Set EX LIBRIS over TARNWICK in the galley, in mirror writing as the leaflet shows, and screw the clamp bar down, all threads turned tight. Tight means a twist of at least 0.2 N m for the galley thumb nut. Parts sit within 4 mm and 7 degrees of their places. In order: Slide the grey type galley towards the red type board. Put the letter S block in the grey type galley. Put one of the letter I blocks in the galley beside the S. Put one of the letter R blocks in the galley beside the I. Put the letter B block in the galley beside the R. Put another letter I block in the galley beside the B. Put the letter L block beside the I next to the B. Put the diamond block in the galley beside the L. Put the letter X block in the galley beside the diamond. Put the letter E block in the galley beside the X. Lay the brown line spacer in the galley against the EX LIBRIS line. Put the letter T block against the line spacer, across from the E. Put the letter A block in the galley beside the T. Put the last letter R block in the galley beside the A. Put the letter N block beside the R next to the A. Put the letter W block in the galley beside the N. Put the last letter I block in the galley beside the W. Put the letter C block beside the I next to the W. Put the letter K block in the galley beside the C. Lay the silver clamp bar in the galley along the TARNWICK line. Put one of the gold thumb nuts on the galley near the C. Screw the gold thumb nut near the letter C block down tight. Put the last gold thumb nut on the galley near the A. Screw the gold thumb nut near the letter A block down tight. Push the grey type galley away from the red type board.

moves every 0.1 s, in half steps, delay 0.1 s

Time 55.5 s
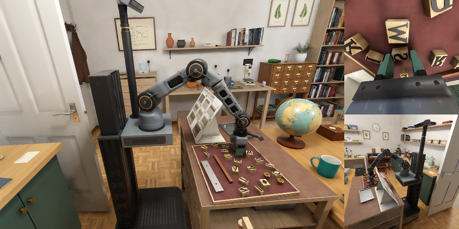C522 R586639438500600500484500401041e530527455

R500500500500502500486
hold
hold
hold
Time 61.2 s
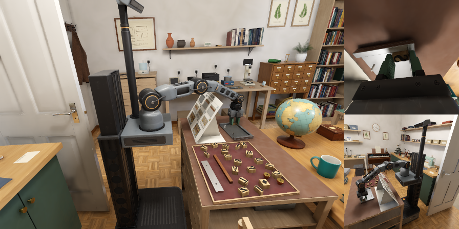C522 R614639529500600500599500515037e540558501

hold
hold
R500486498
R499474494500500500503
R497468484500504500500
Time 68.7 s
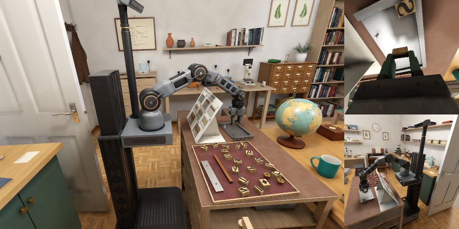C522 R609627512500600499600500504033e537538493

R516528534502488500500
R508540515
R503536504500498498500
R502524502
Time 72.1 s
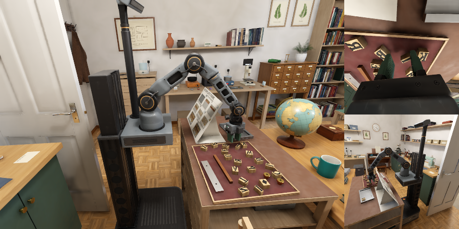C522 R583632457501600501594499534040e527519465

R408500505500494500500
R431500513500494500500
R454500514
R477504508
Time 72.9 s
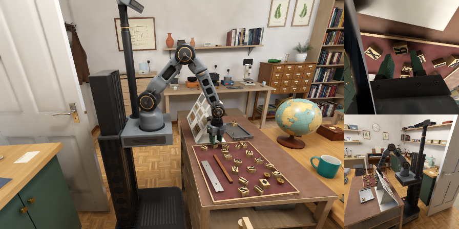C522 R560632457500600500592500540040e517509465

R500510500
R498520502
R498524502
R498524502
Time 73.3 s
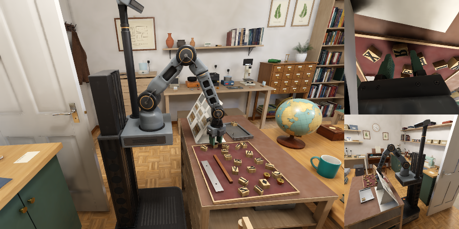C522 R560635458500600500592500540040e519510465

R500520500
R500512500
hold
hold
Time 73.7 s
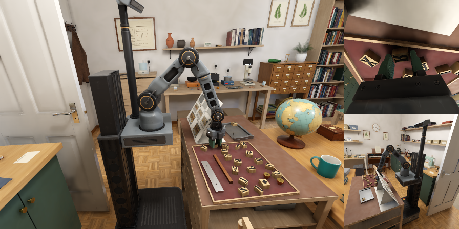C522 R560639458500600500592500540040e521513464

R500500500500500500487
hold
hold
hold
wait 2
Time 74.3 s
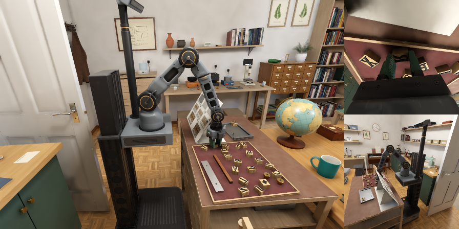C522 R560639458500600500592500540033e521513464

R500500500500500500493
R500500500500500500504
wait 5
R500486500
R502470500
R511454494
R525448490500502502500
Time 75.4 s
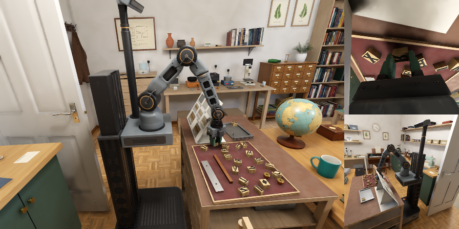C522 R560634458500600500592500540033e519511465

R556460485500506502500
R587482486500508500500
R608496507500508500500
R617500534500510500500
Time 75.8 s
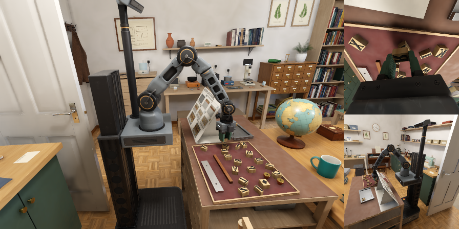C522 R578627456499600500594500535033e522514465

R608500566500510498500
R594500590500510498500
R576500607500510498500
R563500617500512498500
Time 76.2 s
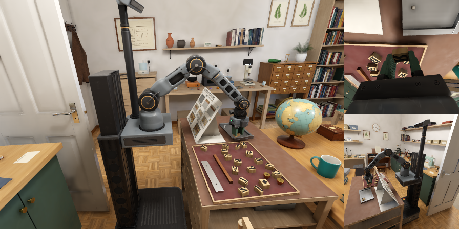C522 R599627474499600500596501528033e532525474

R554500623500512498500
R546500624502510500500
R537500620502510500500
R530502613502510498500
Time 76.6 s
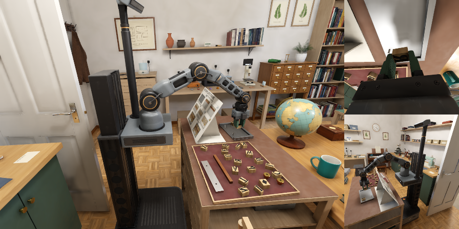C522 R609627498499600500598501520033e536533484

R523506594502508498500
R515512570500504500500
R509528541500502500500
R505540517
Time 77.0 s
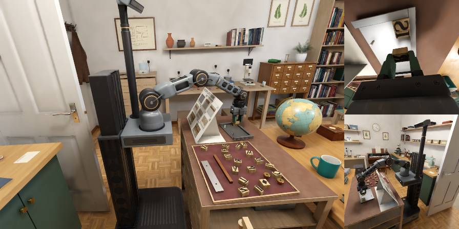C522 R613629517500600499599500515033e538544494

R503536506
R502526502
R505520507
R508516513
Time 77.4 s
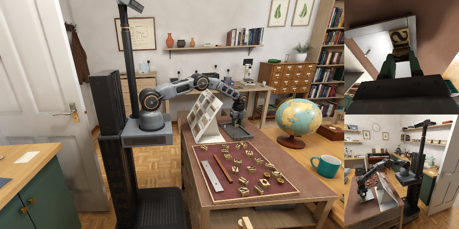C522 R614637518500600500599500515033e540551496

R508510511
R505504503
R502502500
R502502498502500500510
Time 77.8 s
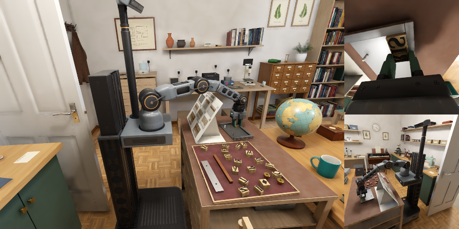C522 R615638520500600500599500515033e541555497

R502502498500500500504
hold
hold
R500500500
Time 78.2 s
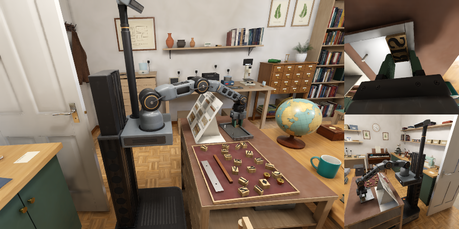C522 R615639520500600500599500515039e541555497

hold
hold
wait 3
R499488496
R497476494500502500503
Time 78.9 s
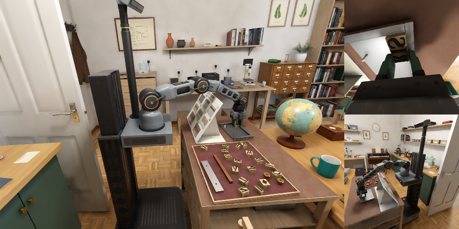C522 R615638520500600500599500515037e541554497

R496468488502504500500
R494470477500506500500
R486480454500516500500
R477494431500526500500
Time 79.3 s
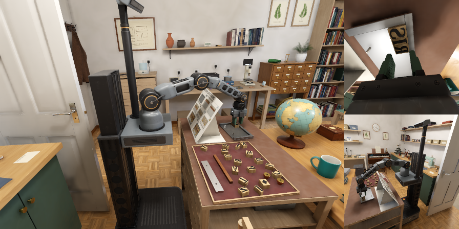C522 R614632515500600500599500511040e539545493

R469498408500534500500
R463500395500540500500
R456500390500544500500
R452500388500544502500
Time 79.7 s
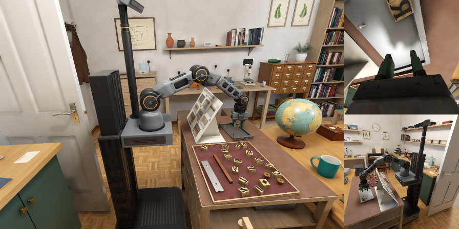C522 R606632494500600500598500483040e536533482

R446500391500542502500
R440500394500542500500
R435498399498542500500
R431498408498542500500
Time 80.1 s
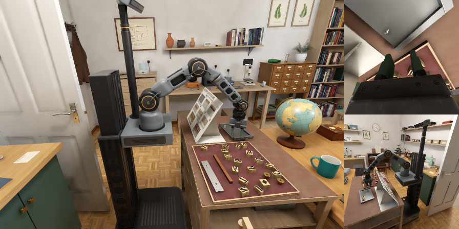C522 R594632470501600500587500451040e531523470

R431500426500538500500
R435500450500530502500
R450500478500520502500
R463500498498512500500
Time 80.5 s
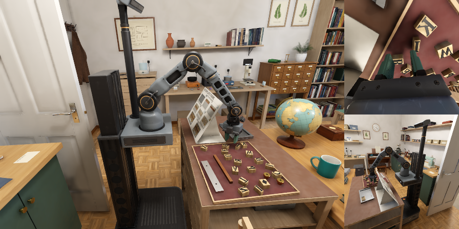C522 R579632456500600500571500430040e524516464

R481504505498506500500
R494506503
hold
hold
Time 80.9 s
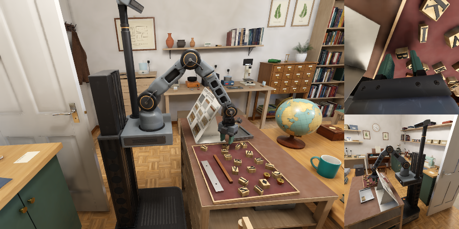C522 R576632456500600500568500427040e524515465

hold
R502510500
R502520500
R502524500
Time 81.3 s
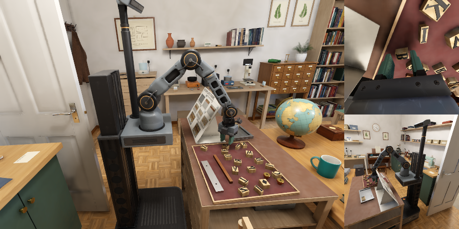C522 R576633456500600500569500427040e524516465

R500524502
R500518500
R502512500
hold
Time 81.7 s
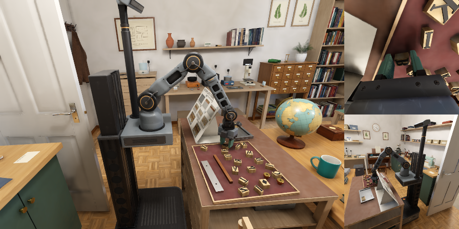C522 R576638456500600500569500427040e527520464

hold
R500498500500500500487
hold
hold
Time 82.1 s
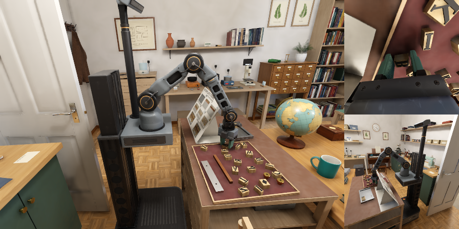C522 R576639456500600500569500427037e527520464

hold
hold
hold
R500500500500500500493
R500500500500500500504
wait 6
R500488500
R500474500
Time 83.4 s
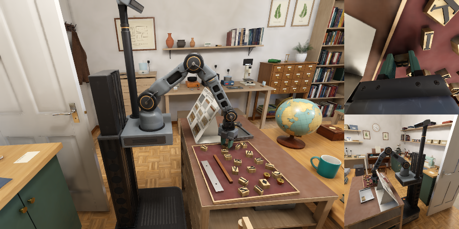C522 R576639456500600500569500427033e527520464

R506458501500506500500
R514448502500514500500
R535458506500530500500
R555476515502548500500
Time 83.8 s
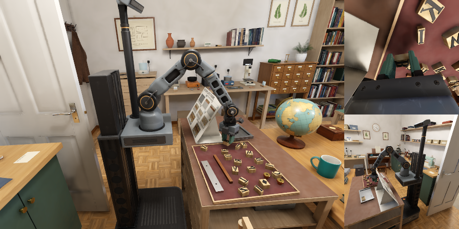C522 R578630457500600500565500424033e524515465

R573492529502566500500
R582498544500580500500
R581500560500586500500
R574500571502590498500
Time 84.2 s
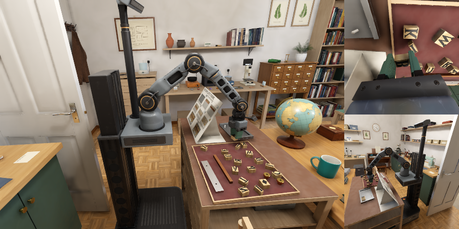C522 R595627465499600500513500401033e531524470

R562500581502590498500
R553500589500590500500
R543500594500588500500
R536502598502588498500
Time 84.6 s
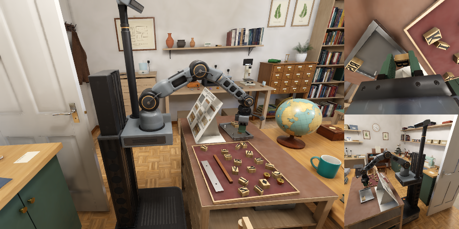C522 R607627481499600500454499411033e536532477

R528500597502588498500
R521500592502582498500
R513500579502570500500
R508502560502552500500
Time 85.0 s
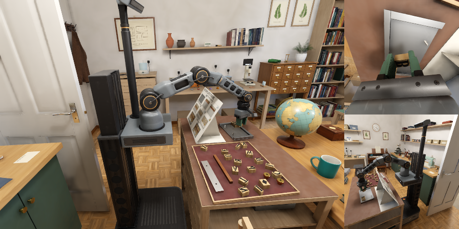C522 R614627502500600500409500458033e539540488

R504508536500532500500
R503516518500516500500
R501514506
R500510502500502500500
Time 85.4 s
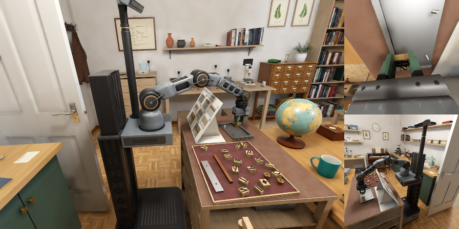C522 R615629511500600500401500484033e539545492

R500504500
hold
hold
R500506498
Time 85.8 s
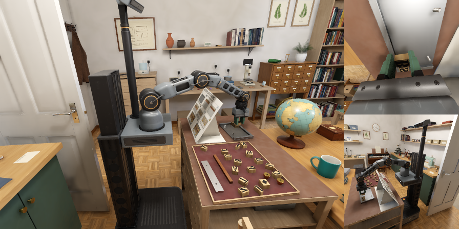C522 R615630511500600500401500485033e540546492

R499514496
R499522496
R500524498
R500518500
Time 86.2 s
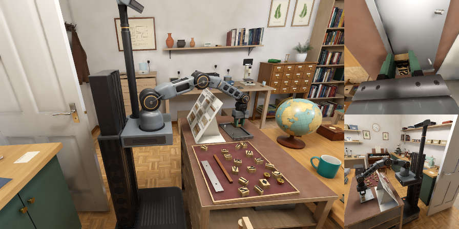C522 R615635511500600500401499485033e540548492

R500512502
R505514507
R510516515
R508510511
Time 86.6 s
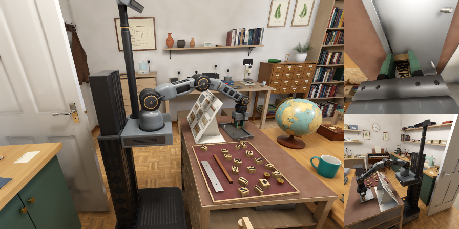C522 R615637512499600500401499485033e541551493

R503504504
R502500500502502498500
R502500498500502498510
R502500498500500500504
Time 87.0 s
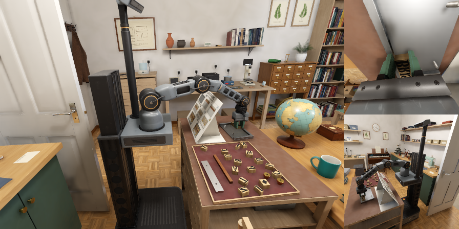C522 R616638513500600500401500486033e541554493

hold
hold
hold
hold
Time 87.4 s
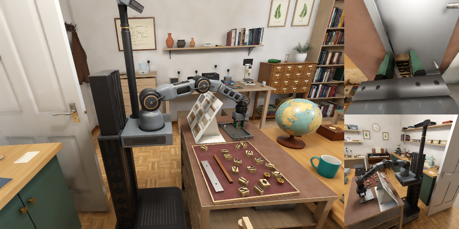C522 R616638513500600500401500485037e541554493

hold
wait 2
R498488498
R497474494500500500503
R495468485500504498500
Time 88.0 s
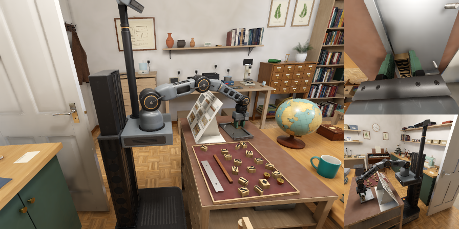C522 R616637512500600500401500485037e541553493

R491472471500508500500
R485482444500514500500
R478494416500522500500
R473500395500530502500
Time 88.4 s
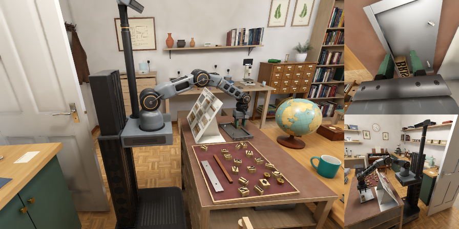C522 R613632500500600500400500496040e539541487

R469500381500534502500
R466500378500534500500
R466498378500534500500
R466500376498534500500
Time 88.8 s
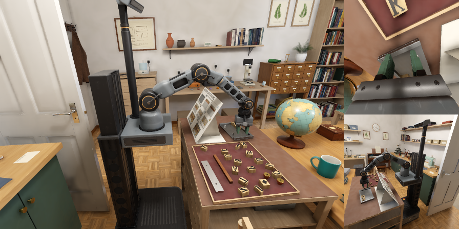C522 R606632477500600501402500520040e537534477

R466500376498532500500
R466500378500532500500
R468500376500534500500
R468500376500534500500
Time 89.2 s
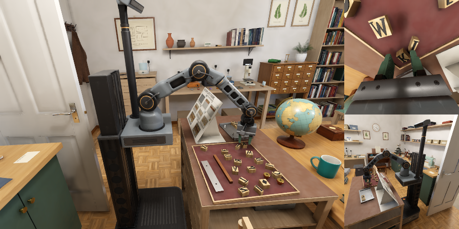C522 R599632449500600501410500544040e534529463

R466500376498534502500
R466500378498534502500
R468500377500534500500
R468500377500534500500
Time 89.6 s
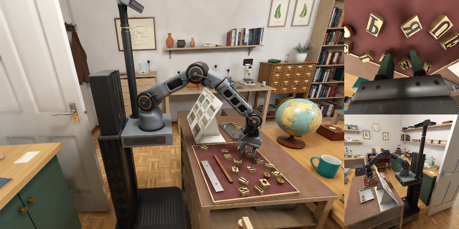C522 R591632418500600501427499569040e529531445

R466500376498534500500
R466500378498534500500
R469500379498534500500
R470500391500530500500
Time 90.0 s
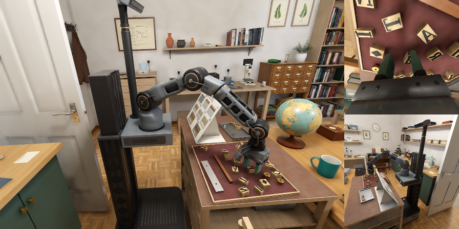C522 R584632394500600500445500584040e526535435

R475500407500524500500
R481500432498518500500
R487500456498514500500
R494502477
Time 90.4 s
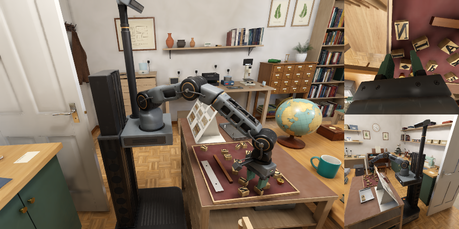C522 R579632374500600500462500592040e522544425

R499506492
hold
hold
hold
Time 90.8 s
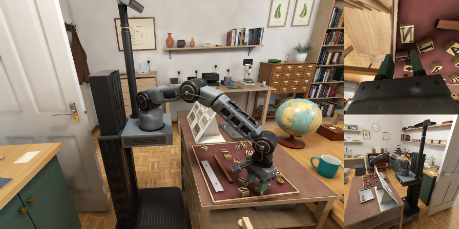C522 R579632373500600500462500593040e522545424

R502510500
R502520500
R502526500500498500500
R500524500
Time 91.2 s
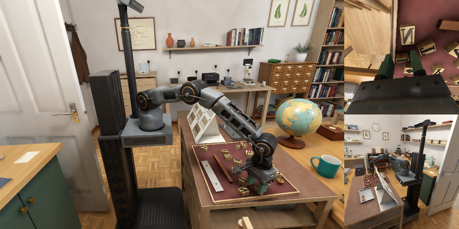C522 R579636373500600500462500592040e523548423

R500518500
R500510500
hold
R500502500
